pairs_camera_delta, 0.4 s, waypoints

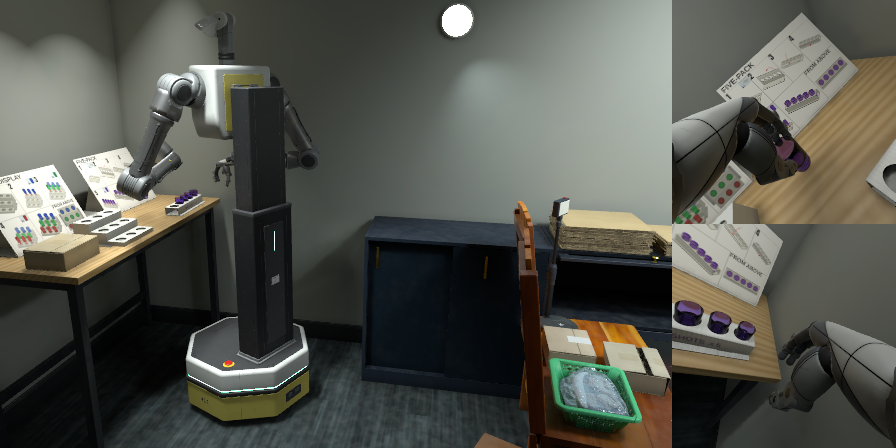R -585 -218 2707, -17 90 39, -78 -37 50, 53, tips 13 16 134, 26 85 135, 7 85 135, -11 44 71. L -877 -172 2404, -17 92 36, 86 32 -41, 33, tips 15 -26 134, 26 -75 135, 7 -75 135, -11 -47 60. Base. Camera 665, 1 -96 -28

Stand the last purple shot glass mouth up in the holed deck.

R: position x=+0 y=+0 z=+0 grip=+1 thumb thumb_x=+0 thumb_y=+1 thumb_z=-1 index index_x=+0 index_y=+0 index_z=+0 ring ring_x=+0 ring_y=+0 ring_z=+0 | L: position x=+89 y=+8 z=+33 rotation rx=-0.2 ry=+7.1 rz=+1.7 grip=-16 thumb thumb_x=+2 thumb_y=-30 thumb_z=-10 index index_x=-2 index_y=+16 index_z=-4 middle middle_x=+0 middle_y=+13 middle_z=-4 ring ring_x=+0 ring_y=+1 ring_z=+0 | base forward=+0 left=+0 turn_left=+0.0
